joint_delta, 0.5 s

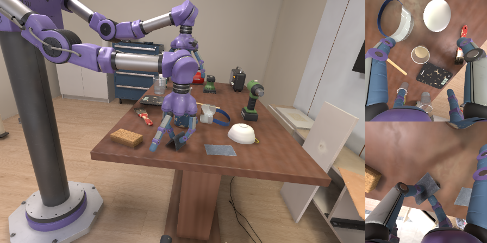R joints 47 1 44 36 -110 66, 734 -266 792, 0 0 -100, 86 -51 0, 21, tips 0 -20 179, 146 0 158, 0 20 179, -146 0 157. L joints 55 -15 55 47 -143 135, 732 90 979, 0 0 -100, -36 -93 0, 195, tips 0 110 179, 110 0 179, 0 -110 179, -110 0 179. Camera 738 -948 1158, 2 92 -40, 100 2 8

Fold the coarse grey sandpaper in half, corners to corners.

R500500502502497502479t500511500i501500500m500489500r500500500
